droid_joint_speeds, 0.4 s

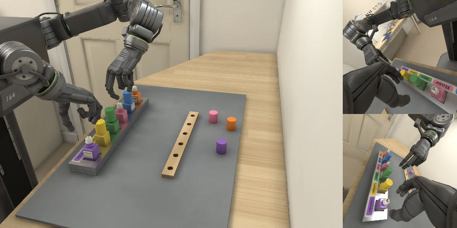R joints 130 66 -118 127 109 -51 -2, 419 -164 143, 0 0 -100, 53 85 0, 40, tips 13 13 104, 20 65 106, 6 66 105, -8 34 56, -18 33 50. L joints 107 25 -96 88 136 -70 -58, 456 -16 157, 0 1 -100, 43 90 0, 36, tips 13 -15 104, 19 -64 105, 5 -63 105, -9 -34 52, -18 -33 48. Torso joints 576. Base. Camera 786 -661 499, -25 83 -51, 96 27 -3

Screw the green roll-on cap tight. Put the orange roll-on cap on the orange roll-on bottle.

[-0.38, -0.59, 0.41, -0.48, 0.75, -0.29, -1.28, 0.50, 0.000, 0.000, 0.000, 0.000, 0.000, 0.000, 0.000, 0.000, 0.000, 0.000, 0.000, 0.000, 0.000, 0.000, 0.000, 0.08, 0.09, -0.32, -0.25, -0.25, 0.50, 0.73, 0.55, 0.000, 0.000, 0.000, 0.000, 0.000, 0.000, 0.000, 0.000, 0.000, 0.000, 0.000, 0.003, 0.000, 0.000, 0.000, 0.001, 0.000, 0.000, 0.000]
